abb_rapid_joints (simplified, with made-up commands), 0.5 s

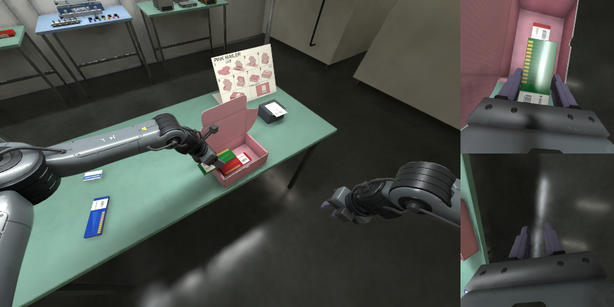R joints 107 59 -113 115 -68 -4 -1, 486 -291 143, 23 7 -97, -54 -82 -18, 30. L joints 95 34 -108 83 -46 4 -85, 647 124 129, 34 -36 -87, -73 -68 -1, 57. Torso joints 385. Base. Head 8 52. Camera 234 10 711, 61 8 -79, 14 -99 0
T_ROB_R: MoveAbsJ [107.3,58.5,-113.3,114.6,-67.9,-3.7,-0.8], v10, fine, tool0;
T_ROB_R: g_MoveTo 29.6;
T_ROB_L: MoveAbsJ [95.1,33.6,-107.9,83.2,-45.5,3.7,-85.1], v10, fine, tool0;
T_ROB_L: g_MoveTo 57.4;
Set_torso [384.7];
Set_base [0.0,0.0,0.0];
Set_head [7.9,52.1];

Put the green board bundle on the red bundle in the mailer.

T_ROB_R: MoveAbsJ [107.3,58.5,-113.3,114.7,-67.8,-3.7,-0.8], v10, fine, tool0;
T_ROB_L: MoveAbsJ [89.8,14.0,-109.0,55.2,-43.5,11.4,-88.8], v300, fine, tool0;
T_ROB_L: g_MoveTo 51.5;
Set_base [0.0,0.1,0.0];
